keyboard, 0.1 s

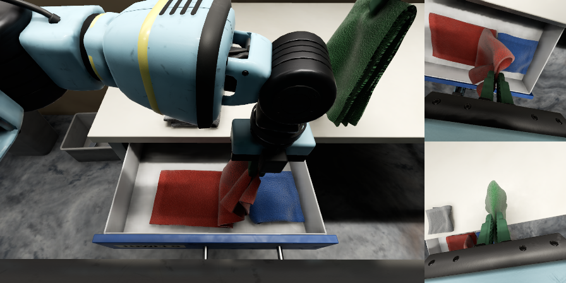R 277 142 367, 0 93 37, 100 0 1, 8. L 85 344 169, 0 100 0, 100 0 -1, 8. Base. Head 0 56. Camera 1206, 0 83 56, 100 0 0

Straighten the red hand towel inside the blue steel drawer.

R> x4 L> d6 r5
